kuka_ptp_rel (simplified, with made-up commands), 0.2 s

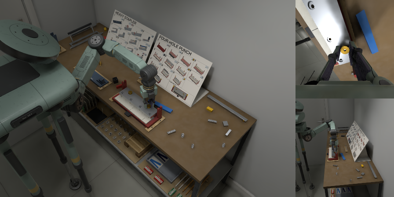R joints -31 109 84 118 70 86 -157, 580 -217 80, 0 0 -100, 93 -37 0, 24. Torso joints 615. Base. Camera -123 -926 1201, 48 49 -73, 71 -70 0

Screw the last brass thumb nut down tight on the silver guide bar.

PTP_REL {A1 0.09, A2 -0.85, A3 -0.44, A4 -0.01, A5 0.48, A6 0.79, A7 6.48}
GRIP(0.0)
